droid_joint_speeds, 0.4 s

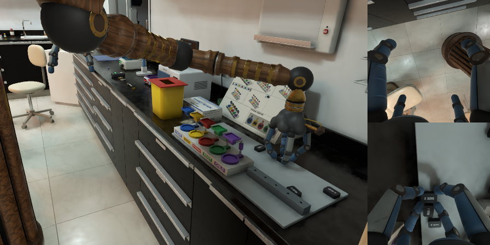R joints -3 75 94 88 105 85 -7, 592 -662 31, 0 0 -100, -20 98 0, 41, tips 0 -29 179, 31 0 180, 0 31 179, -30 0 179. L joints 66 105 -87 132 -77 82 -25, 508 266 264, 0 0 -100, 0 -100 0, 195, tips 0 110 179, 110 0 179, 0 -110 179, -110 0 179. Torso joints 380. Base. Camera -336 -696 506, 83 40 -39, 45 -89 4

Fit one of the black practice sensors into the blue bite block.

[0.00, 0.01, -0.01, 0.01, -0.01, 0.01, 0.01, 0.88, 0.000, 0.021, -0.010, -0.030, 0.000, -0.013, 0.000, -0.027, -0.013, 0.018, 0.000, -0.011, 0.00, 0.00, 0.00, 0.00, 0.00, 0.00, 0.00, 0.00, 0.000, 0.000, 0.000, 0.000, 0.000, 0.000, 0.000, 0.000, 0.000, 0.000, 0.000, 0.000, 0.000, 0.000, 0.000, 0.000]
